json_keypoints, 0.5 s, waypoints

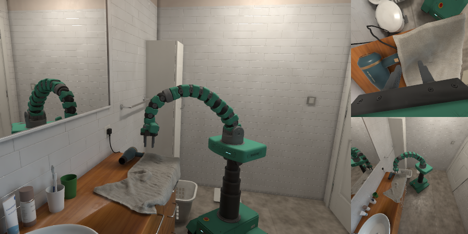R 650 -194 286, 3 4 -100, -67 74 1, 44. Camera 1345 1153 799, -55 -81 -20, -83 55 3
{"arm": {"points": [646.0, -198.2, 405.6, 671.2, -217.4, 285.6, 628.3, -170.1, 286.0]}}

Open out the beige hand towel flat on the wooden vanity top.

{"arm": {"points": [627.0, -260.9, 364.1, 646.2, -280.1, 242.9, 600.7, -235.3, 245.5]}}
